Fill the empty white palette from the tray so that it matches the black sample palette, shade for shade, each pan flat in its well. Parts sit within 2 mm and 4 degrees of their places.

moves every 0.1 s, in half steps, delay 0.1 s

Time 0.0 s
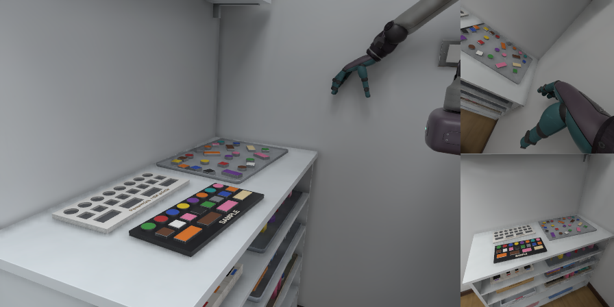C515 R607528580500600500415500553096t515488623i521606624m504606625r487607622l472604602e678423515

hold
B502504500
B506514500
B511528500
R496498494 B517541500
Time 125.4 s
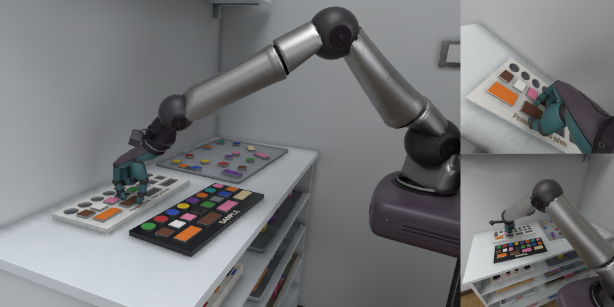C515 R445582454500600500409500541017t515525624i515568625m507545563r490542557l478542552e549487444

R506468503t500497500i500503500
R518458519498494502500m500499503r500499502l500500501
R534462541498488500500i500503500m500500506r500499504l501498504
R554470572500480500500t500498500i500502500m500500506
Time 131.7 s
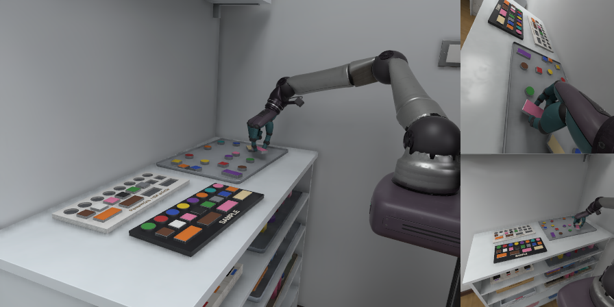C515 R527577564500600499415500448012t515528624i515566625m506544566r490540558l479540553e619501534

R417484390500530500500
R415490389500532500500m500501498r499501499l500501499
R415494389500532500500
R415496389500532502500
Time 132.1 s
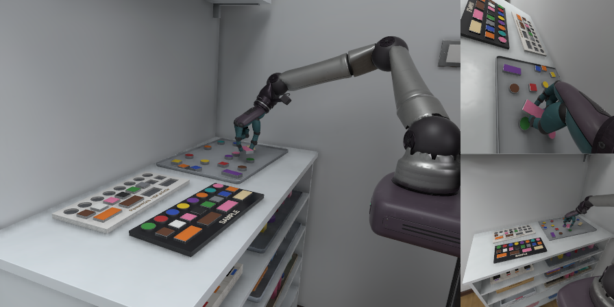C515 R512574546501600500407500464012t515528624i515566625m506544563r490541557l478541551e612490527

R417498388500532502500r500502499
R417498388500532502500
R415498389500530500500
R415498389502530500500
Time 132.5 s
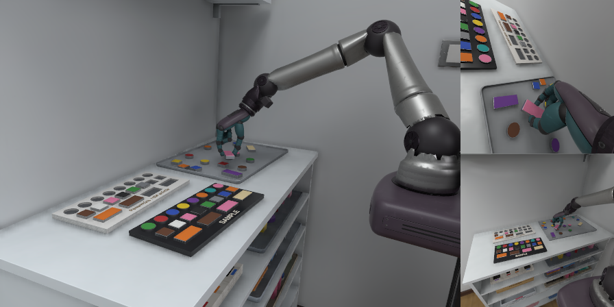C515 R498574528500600499402500482012t515528624i515566625m506545563r490543556l478541551e599481517

R415498391502530500500
R415496389502532502500
R415496391500532502500
R415496391500532502500
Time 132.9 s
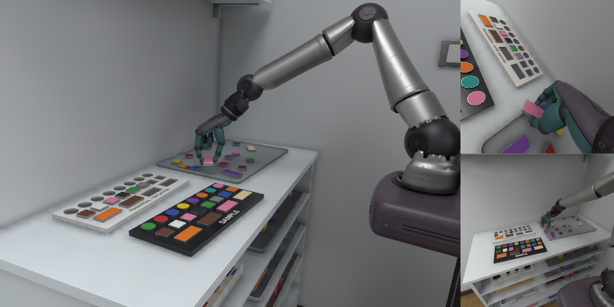C515 R483574509501600500400501500012t515528624i515566625m506545563r490543556l478541551e582474499

R415496391500530502500
R417498388502530500500
R415502389502530502500
R419510392502532500500
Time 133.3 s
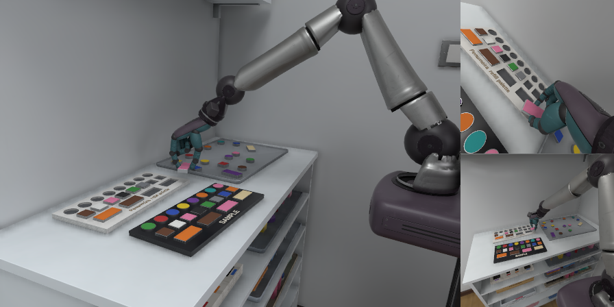C515 R468574491501600499402501518012t515528624i515566625m506545563r490543556l478541551e567473477

R426518402500532502500
R439522419500528500500
R455520439500522502500
R473514462502516502500
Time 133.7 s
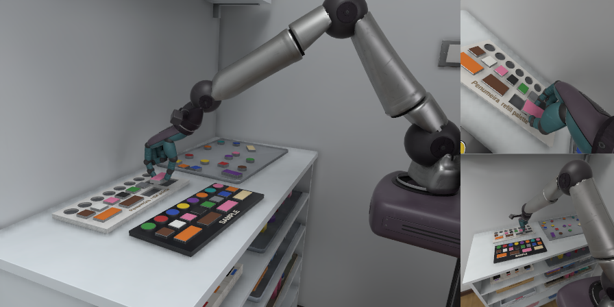C515 R455577475500600499406501535012t515528624i515566625m506545563r490543556l478541551e556479458

hold
hold
R502500500
hold
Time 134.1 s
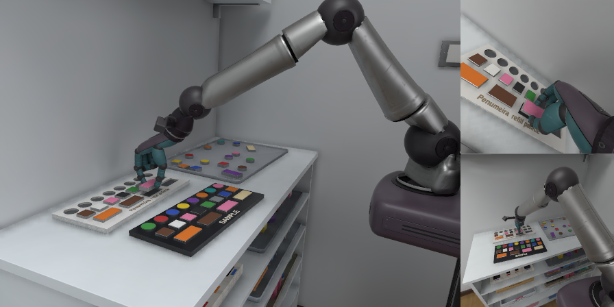C515 R453579471500600500408500540012t515528624i515566625m506545563r490543556l478541551e554480454

hold
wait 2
R504498502
R506498503
hold
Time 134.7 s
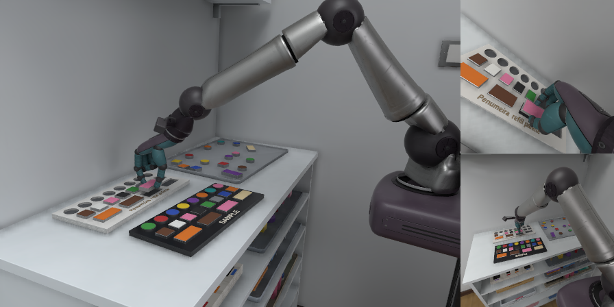C515 R453579471500600500408500540012t515528624i515566625m506545563r490543556l478541551e554480454

hold
hold
hold
R502504502
R502512502
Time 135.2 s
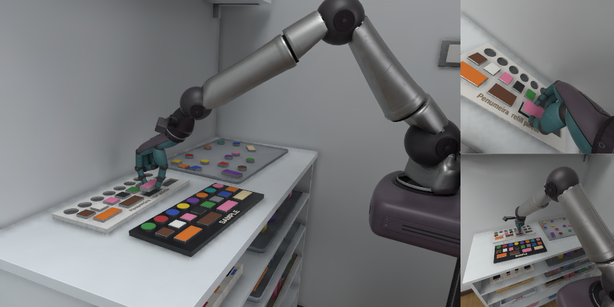C515 R453579472500600500408500540012t515528624i515566625m506545563r490543556l478541551e554480454

R502516502500502500500
R502514500t500508498i501492498
R502508500t500503499i500497499
R502504500t500499500i500501500
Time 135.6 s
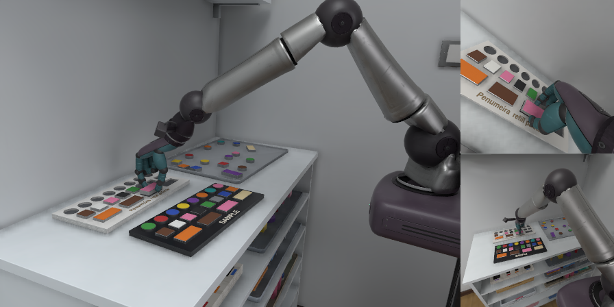C515 R453582472500600500408500540013t515528624i515567625m506545563r490543556l478541551e553481453

Rt500497500i500503500
hold
hold
hold
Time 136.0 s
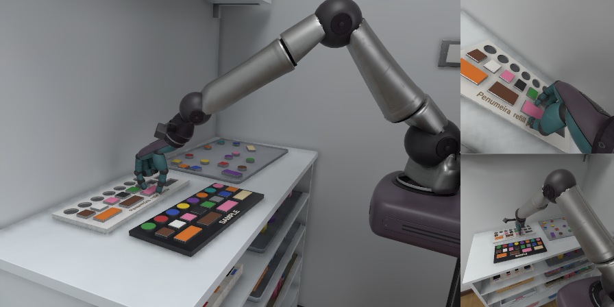C515 R453582472500600500409500540017t515525624i515569625m506545563r490543556l478541551e553481453

hold
R504488502
R504476502i500501500
R504474502t500499500m500499503r500499502l500499501e509490515
Rm500500506r500497503l501497503e505494514
R502492502t500499500m500500506r500498506l501498505
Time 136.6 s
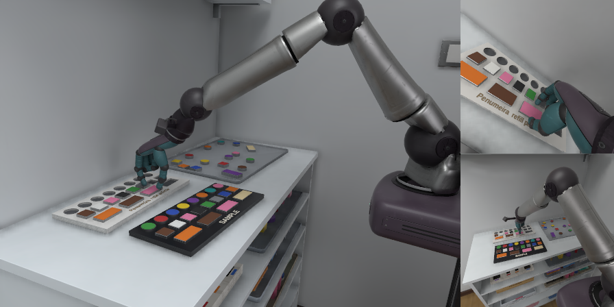C515 R453579472500600500409500540017t515525624i515570625m506544566r490542558l478540552e555480455

Rt500499500m500500506r500499504l500499503
R502496500m500500502l500500502
Rm500500502r500500502l500500502
Rm500500502
Rr500500502l501500502
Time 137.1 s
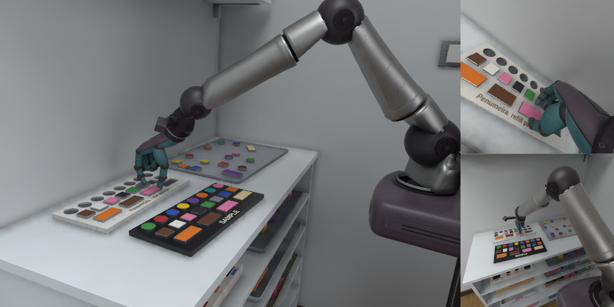C515 R453579472500600500409500540018t515524624i515571625m506544571r490540563l478539557e555480455

R511492511m500500502r500500502l501500502
R524480528m500500502r500500502
R544472553t501496500i500503500r500500502
R565474577l500500501
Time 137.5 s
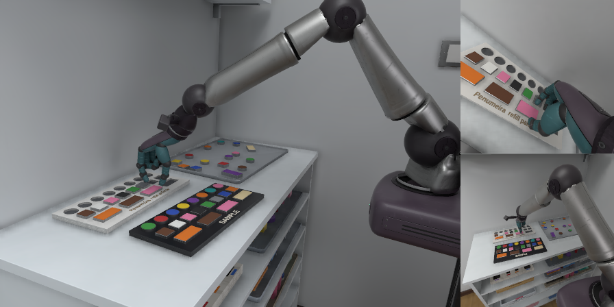C515 R456577476500600500409500540019t515523624i515571625m506543574r490540565l479539559e557477457

R578480592t500497500
R582486600
R584490599
R585494601
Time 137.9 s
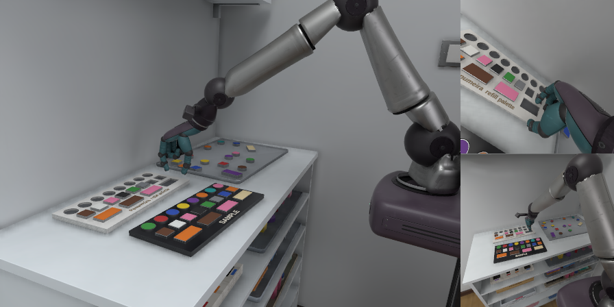C515 R469574491499600500409499540023t515520624i515574625m506544574r490540566l479539560e566471466

R585496601
R585498601
R585498601
R585498601
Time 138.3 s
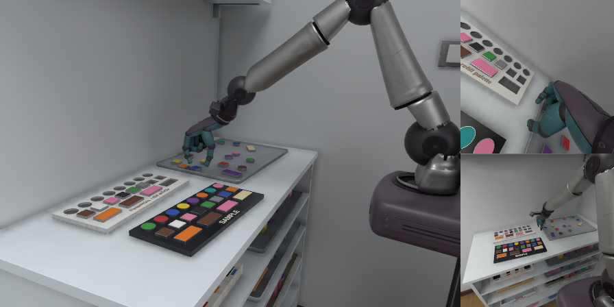C515 R483574509499600500408499540023t515520624i515574625m506544574r490540566l479539560e576467478

R585500601
R585498601498498500500
R585498601
R585498603
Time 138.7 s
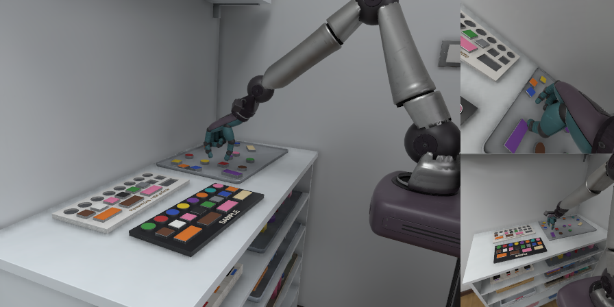C515 R497574526500600500408500540023t515520624i515574625m506544574r490540566l479539560e588467491

R585502601500500500500
R585506601
R582514596
R576522590
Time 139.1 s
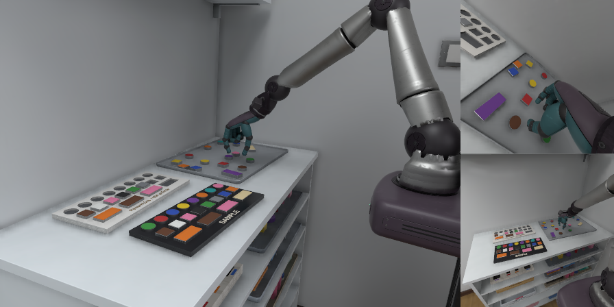C515 R511575543500600500408500540023t515520624i515574625m506544574r490540566l479539560e600469502

R562528573
R545526555
R529520534
hold
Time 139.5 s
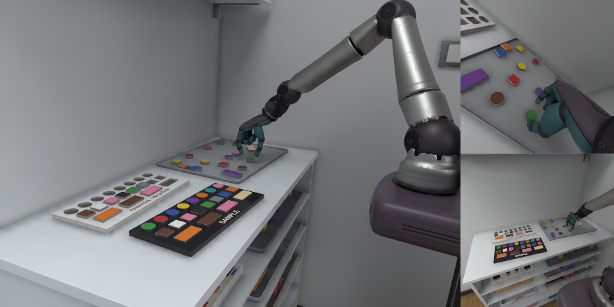C515 R520579553500600500408500540023t515520624i515574625m506544574r490540566l479539560e607473510

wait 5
R500498498
hold
hold
hold
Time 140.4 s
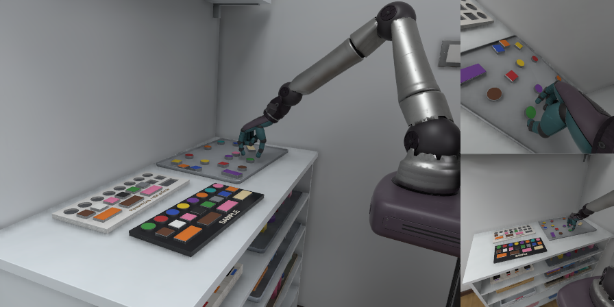C515 R520580554500600500408500540023t515520624i515574625m506544574r490540566l479539560e607474511

R502510498
R502520498
R502524498
R502520498t500505500i500496500
R502512498
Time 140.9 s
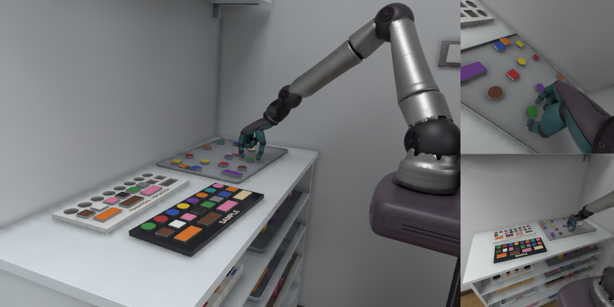C515 R520583554500600500408500540023t515520624i515573625m506544574r490540566l479539560e606475512

R502508498t500505500i500496500
Rt500504500i500496500
Rt500503500i500496500
Rt500500501i500495500
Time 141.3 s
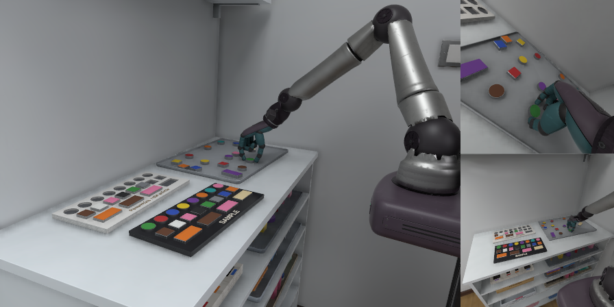C515 R521585554500600500408500540015t515526624i515569626m506544574r490540566l479539560e606476513

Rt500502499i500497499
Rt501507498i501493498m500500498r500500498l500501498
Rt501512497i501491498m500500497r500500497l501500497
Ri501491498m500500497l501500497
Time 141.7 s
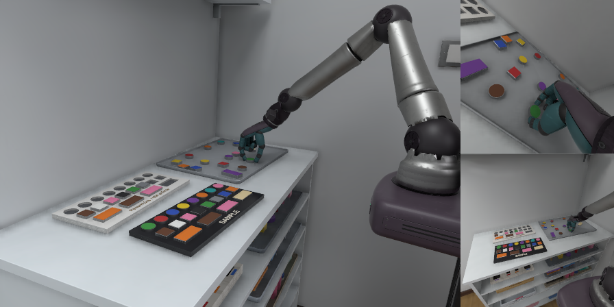C515 R521585554500600500408500540014t515527624i516567625m506544572r490541564l479539558e606476513

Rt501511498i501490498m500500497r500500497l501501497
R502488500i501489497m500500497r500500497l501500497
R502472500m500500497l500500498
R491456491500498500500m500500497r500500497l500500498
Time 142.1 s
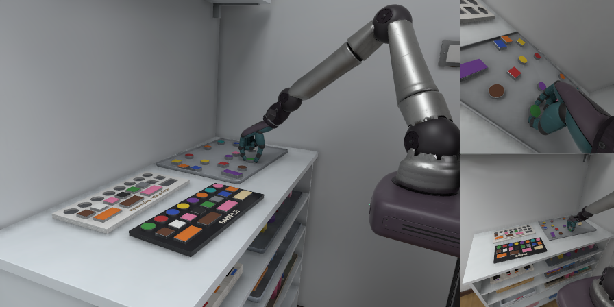C515 R521583554500600500408500540013t515527624i515567625m507544569r490540560l479539554e606475512

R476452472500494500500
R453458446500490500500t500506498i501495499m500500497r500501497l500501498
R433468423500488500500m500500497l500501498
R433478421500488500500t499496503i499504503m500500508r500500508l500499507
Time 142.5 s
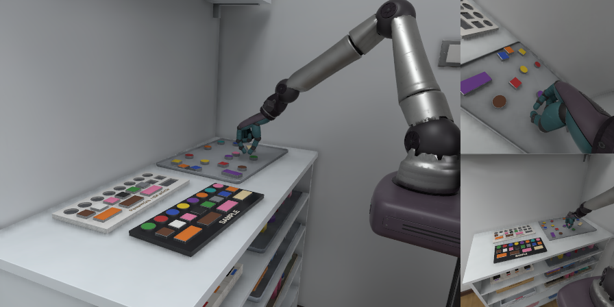C515 R514576547500600500407500536000t516539621i517555622m507544565r490541557l479540552e604472507

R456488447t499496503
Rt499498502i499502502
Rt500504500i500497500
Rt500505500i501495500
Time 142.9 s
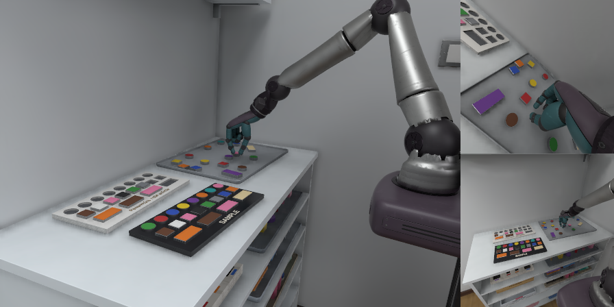C515 R508575540500600500405500532000t515536624i516559625m507544574r490541566l479539560e600471504

Ri501495500
Rt500504500i501496500
R506498505t500488500i499511500
R518496523500502500500t499480500i498519500
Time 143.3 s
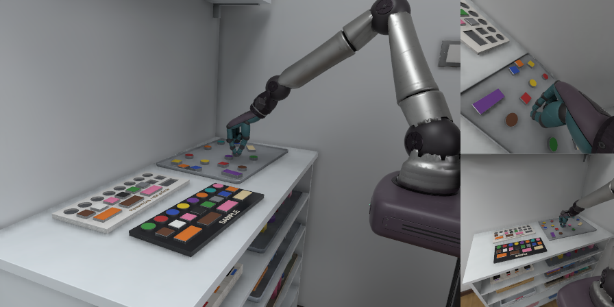C515 R508575541500600500405500532000t515538624i517556626m507544574r490541566l479539560e600471505

R534498545500504500500t500481500
R552502570500506500500
R561510583500508500500
R563518585500508500500t500499500i500501500
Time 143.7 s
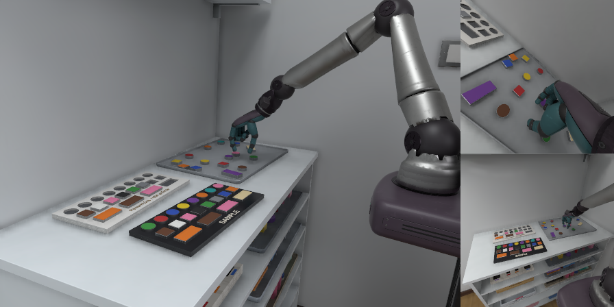C515 R516575550500600500406500535023t515520624i515573626m507544574r490541566l479539560e606473509

R554526574500508500500
R543526555500506500500
R529522538
R516512519
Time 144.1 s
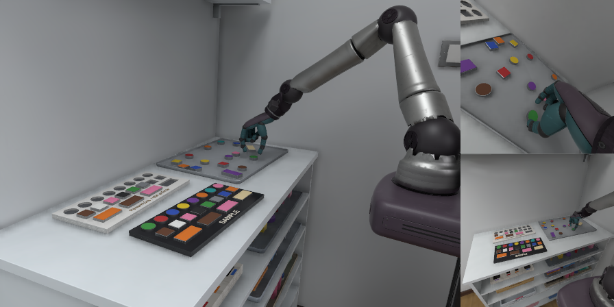C515 R523579561500600499408500539024t515520624i515574626m507544574r490541566l479539560e610477514

R507504507502502500500
hold
hold
hold
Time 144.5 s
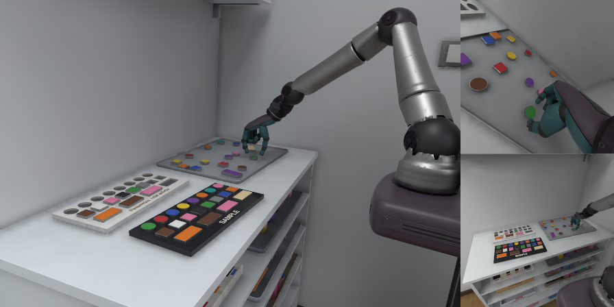C515 R524580562500600500408500540024t515520624i515574626m507544574r490541566l479539560e610477515

R500508498
R500518496
R502524496
R502520496t500505500i500494500
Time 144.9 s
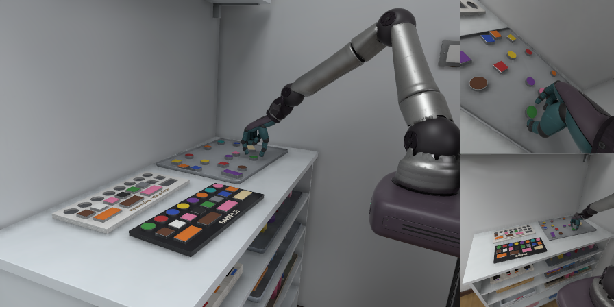C515 R524583562500600500408500540024t515520624i515574626m507544574r490541566l479539560e610478516

R502514498
Rt500505500i500494500
Rt500504500i500494500
R502500500t500504500i500494500
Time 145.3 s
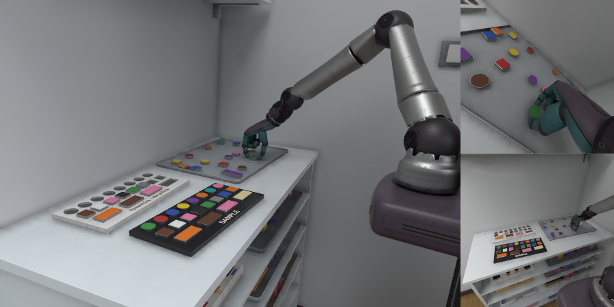C515 R524584562500600500408500540016t515525624i515567626m507544574r490541566l479539560e609479516

Rt500502499i500497499
Rt500506499i501493498m500500499r500500498l500500498
Rt501511497i502489496m500500497r500500497l501500497
Rt501512497
Rt501513497i502488497m500500497r500500497l501501497
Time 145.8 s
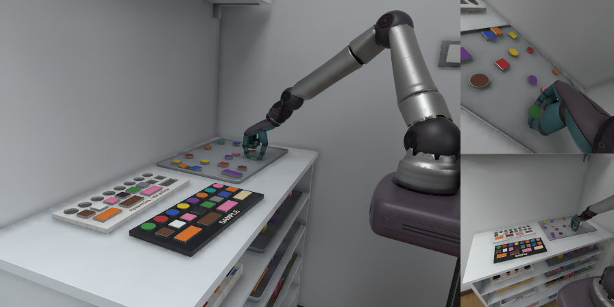C515 R524585562500600500408500540014t515525624i515565625m507544572r490541564l479539558e609479516

Rm500500497r500500497
R500482498m500500497l500500498
R500454498m500500497r500500497l500500498
R491438489500498500500
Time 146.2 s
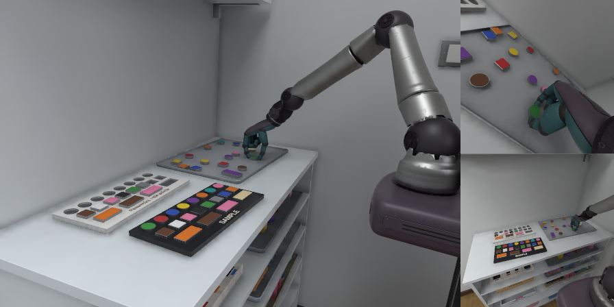C515 R524584562500600500408500540014t515526624i516565625m507544568r491541561l479540555e610478515

R477446470500496500500t501512497m500500497r499500497l500501498
R453466442500492500500
R431482417500490500500m500500497r500501498l500501498
R416488401500488500500
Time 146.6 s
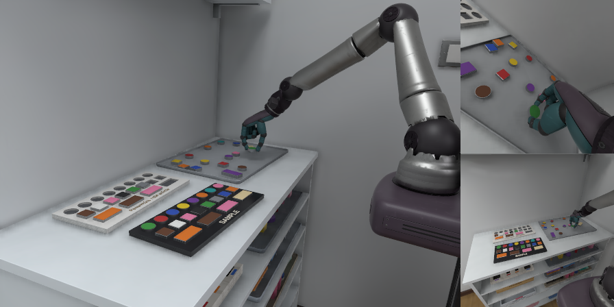C515 R519575557500600500407500537014t515526624i516566625m507544565r490540558l479540553e607473510

R411492393500488500500
R409494391500488500500m500501499r499501499l500501499
R409496391500486500500
R409496391500486500500
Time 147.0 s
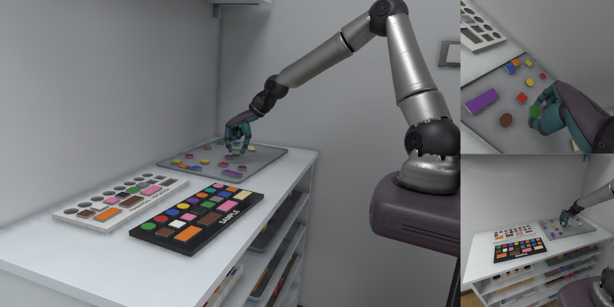C515 R504574539500600500405500530014t515526624i516566625m507545563r490542556l478541551e595471503

R409496391500488502500
R409498391500488502500
R409498391500488502500
R409500391500488500500
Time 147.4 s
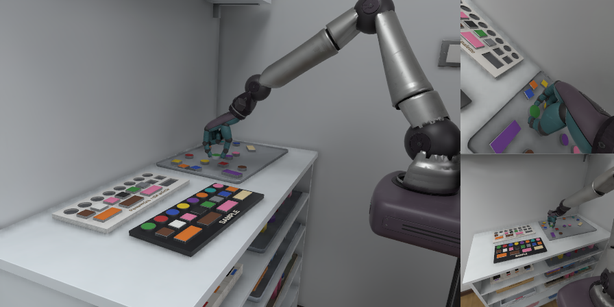C515 R488574521500600500403500523014t515526624i516566625m507545563r490542556l478542551e583471496

R409498393500488500500
R409498391500488500500
R409498393500486502500
R409498393500486502500
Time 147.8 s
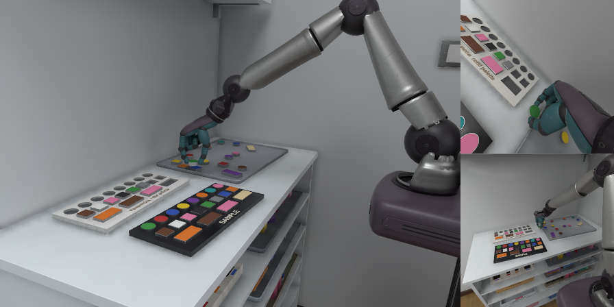C515 R472574503500600500401500516014t515526624i516566625m507545563r490542556l478542551e571474488

R411498393500488500500
R411498391500488500500
R411498391500488500500
R411498393500488502500e433548461
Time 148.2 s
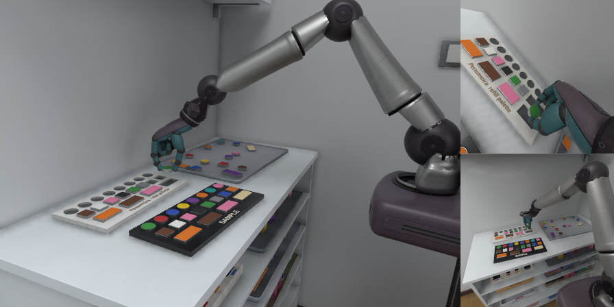C515 R456574484501600500400501508014t515526624i516566625m507545563r490542556l478542551e559480480

R409498393500488502500e433556461
R409498393500488502500e432562457
R409498393500486502500
R411500393500488502500
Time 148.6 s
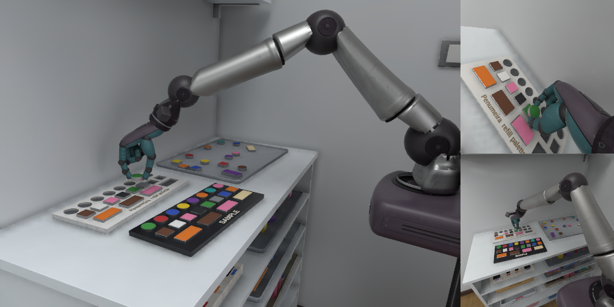C515 R440574466500600500400500501014t515526624i516566625m507545563r490542556l478542551e548489473

R411504393500488502500
R415510397500488502500
R422518406500486502500
R435522423500488502500
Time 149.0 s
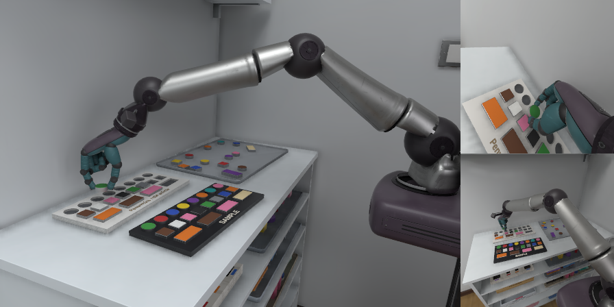C515 R425576448500600500400500494014t515526624i516566625m507545563r490542556l478542551e537506463

R453520444500490502500
R471514464
hold
hold
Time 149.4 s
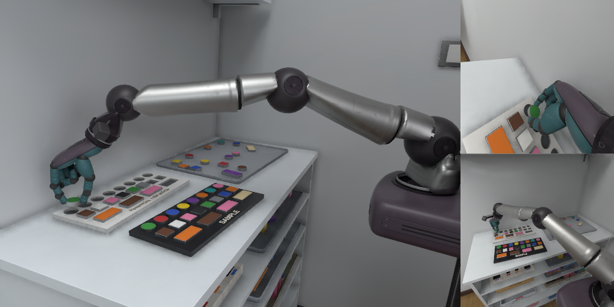C515 R416579439500600501401500488014t515526624i516566625m507545563r490542556l478542551e531520456

R502498500498500500500
hold
hold
hold
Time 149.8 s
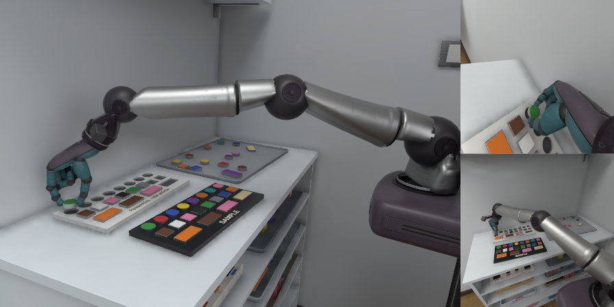C515 R416579438500600500401500488014t515526624i516566625m507545563r490542556l478542551e531521456

hold
hold
R504496502
R506496503
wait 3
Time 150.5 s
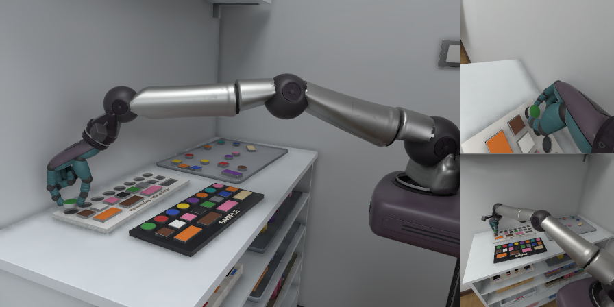C515 R416579439500600500401500488014t515526624i516566625m507545563r490542556l478542551e531520457

hold
R502504500
R502512498
R502516498
R502514498t502509498i501491498r500501500
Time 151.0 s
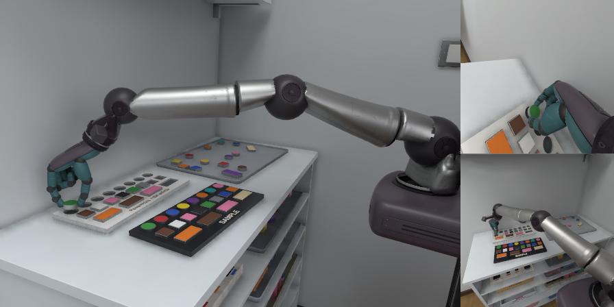C515 R416581439500600500401500488014t515526624i516566625m507545563r490542556l478542551e531521456

R502508500t500503499i500497499
R504504500t500499500i500501500r500499500
Rt499497500i500503500r500499500
R504500502t500497500i501504500
